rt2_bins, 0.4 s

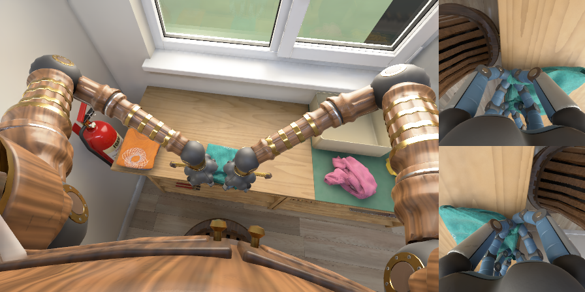R 384 -17 859, 7 7 -99, -73 69 0, 0, tips 0 4 174, 16 -1 174, 5 23 176, -21 2 174. L 378 118 860, 7 -7 -100, 69 72 -1, 4, tips 0 10 178, 14 -4 173, 0 -13 178, -18 -3 176. Base. Camera 99 11 1710, 46 7 -88, 15 -99 0

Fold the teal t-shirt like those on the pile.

0 131 128 149 128 131 128 255 128 126 132 132 128 132 128 132 132 125 128 131 131 128 149 127 130 128 255 128 132 131 132 129 132 128 124 133 124 128 132 128 128 128
